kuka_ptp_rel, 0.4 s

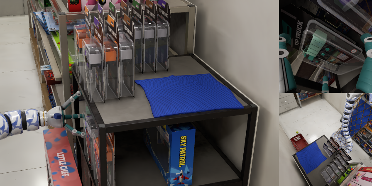R joints -78 7 2 14 -89 -26 -76, 593 295 675, 100 -5 0, 0 0 -100, 142, tips 0 -97 137, 84 48 137, -84 48 138. Torso joints 476. Camera 344 -1243 1472, 26 87 -41, 96 -29 1

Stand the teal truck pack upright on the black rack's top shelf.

PTP_REL {A1 0.39, A2 1.12, A3 0.21, A4 -1.33, A5 0.28, A6 -0.38, A7 1.89}
GRIP(141.6)
